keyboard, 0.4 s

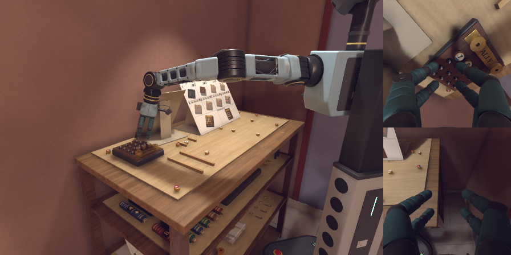R 698 268 1353, -60 61 53, 66 0 75, 49, tips 19 -32 131, 19 32 131, -19 32 131, -19 -32 131. L -196 325 873, -25 97 -3, 9 0 -100, 28, tips 19 22 131, 19 -22 131, -19 -22 131, -19 22 131. Base. Camera 418, 0 33 95, 100 0 0

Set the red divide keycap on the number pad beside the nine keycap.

R> x1 L> d62 r8 w19 i2 e4 l3 z13 thumb 0 7 0 index 0 -7 0 middle 0 -7 0 ring 0 7 0
